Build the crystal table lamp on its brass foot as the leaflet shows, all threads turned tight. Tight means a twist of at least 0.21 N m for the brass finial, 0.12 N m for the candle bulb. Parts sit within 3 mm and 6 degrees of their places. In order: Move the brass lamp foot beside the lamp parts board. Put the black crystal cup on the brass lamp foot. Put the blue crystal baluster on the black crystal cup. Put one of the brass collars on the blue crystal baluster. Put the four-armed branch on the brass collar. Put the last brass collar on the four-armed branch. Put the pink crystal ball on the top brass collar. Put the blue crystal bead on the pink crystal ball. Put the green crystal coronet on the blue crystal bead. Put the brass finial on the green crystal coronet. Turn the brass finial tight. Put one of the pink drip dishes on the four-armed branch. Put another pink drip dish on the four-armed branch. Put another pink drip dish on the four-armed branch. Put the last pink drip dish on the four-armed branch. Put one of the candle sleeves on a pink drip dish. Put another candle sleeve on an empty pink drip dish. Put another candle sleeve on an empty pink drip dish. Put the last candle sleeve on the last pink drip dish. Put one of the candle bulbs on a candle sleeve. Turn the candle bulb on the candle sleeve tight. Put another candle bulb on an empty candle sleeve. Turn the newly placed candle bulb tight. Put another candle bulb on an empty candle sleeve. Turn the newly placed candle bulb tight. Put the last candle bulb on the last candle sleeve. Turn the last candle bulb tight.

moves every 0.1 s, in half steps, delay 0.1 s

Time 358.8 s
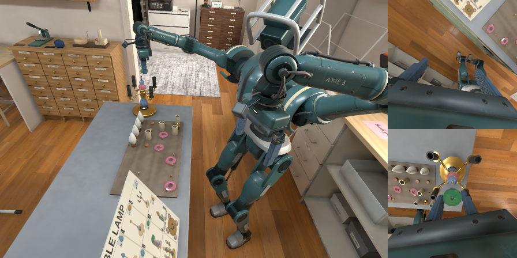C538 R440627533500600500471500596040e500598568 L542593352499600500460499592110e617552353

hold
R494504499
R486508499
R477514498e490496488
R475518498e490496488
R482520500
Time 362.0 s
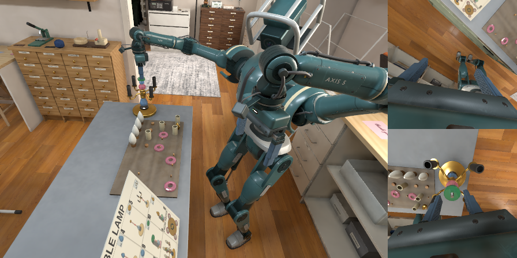C538 R436631532500600500470500595051e499598566 L542593352499600500460499592110e617551353

R547494500500470500497
R556514495500464500500
R561530486499462498500
R563540476499462498500
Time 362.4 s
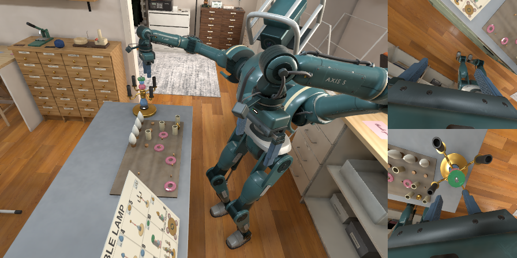C538 R447633531499600500448500585048e505600573 L542593352499600500460499592110e617551353

R566548466500462500500
R566552458502462499500
R564556452500462497497
R563560448499460498500
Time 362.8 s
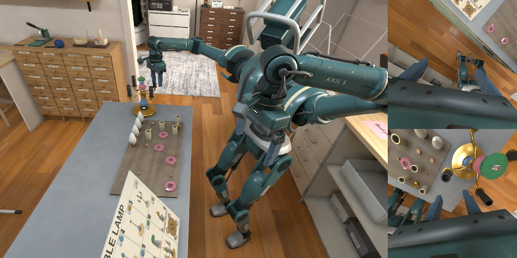C538 R461644523500600501426499567047e510602577 L542593352499600500460499592110e617551353

R562562443499462498500
R561562439500468500500
R557564434500470500500
R553564433499472498500e474512478
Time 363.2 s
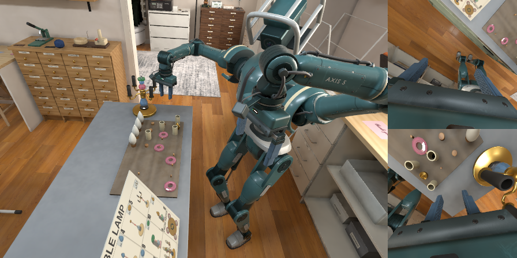C538 R473657510500600501412499547045e509605576 L542593352499600500460499592110e617551353

R552564431499472498500
R546560433500472500500
R541554440500476500500
R534544451500484500500
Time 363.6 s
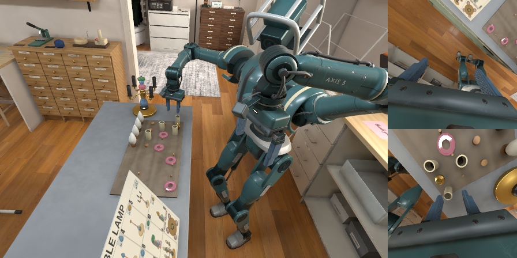C538 R484670496500600501404500528045e501609568 L542593352499600500460499592110e616552353

R525532464498490501500
R515522477498494501500
R508512488
R503504495499498498500
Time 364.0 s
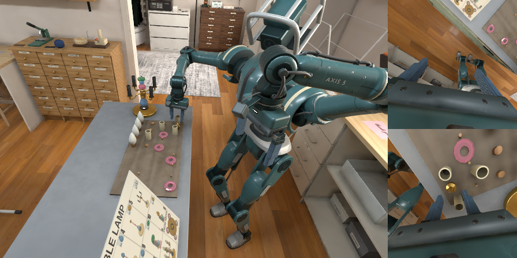C538 R487675491500600500403500524045e498612564 L542593352499600500460500592110e616552353

hold
hold
hold
R500506500
R500516500
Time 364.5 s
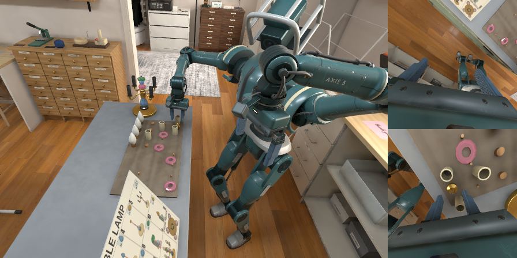C538 R487675490500600500403500523045e498612564 L542593352499600500460499592110e616552353

R499534498
R499546498
R500548500
R500542500
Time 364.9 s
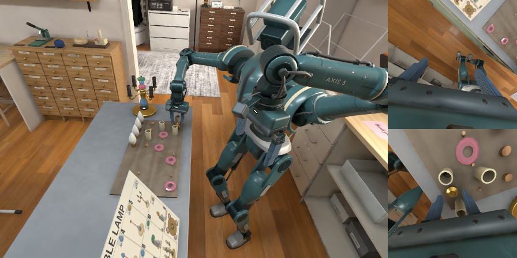C538 R487683490500600500403500523045e498615563 L542593352499600500460499592110e616552353

R500530500
R500520500
R500510500
hold
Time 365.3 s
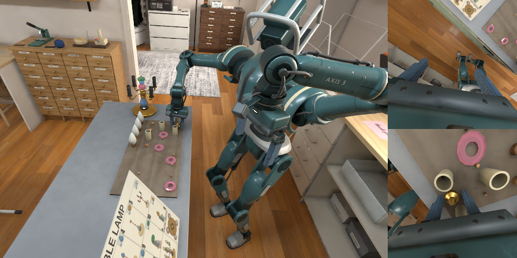C538 R487688490500600500403500523045e498617563 L542593352499600500460499592110e616552353

R500500500
R500500500500500500460
R500500500500500500460
R500500500500500500460
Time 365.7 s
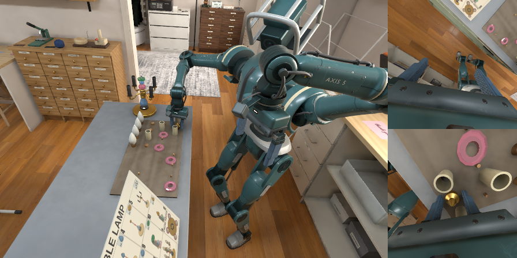C538 R487689490500600500403500523035e498617563 L542593352499600500460499592110e616552353

R500500500500500500465
hold
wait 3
R500492500
R500480500
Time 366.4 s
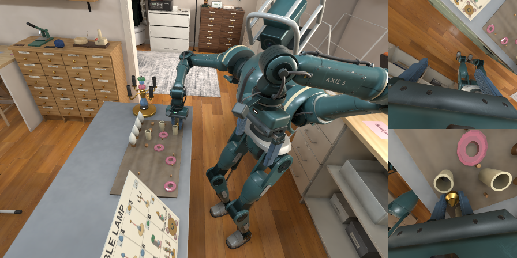C538 R487689490500600500403500523029e498617563 L542593352499600500460499592110e616552353

R500462500
R498448504
R492430515500496500500
R482420528500490500500
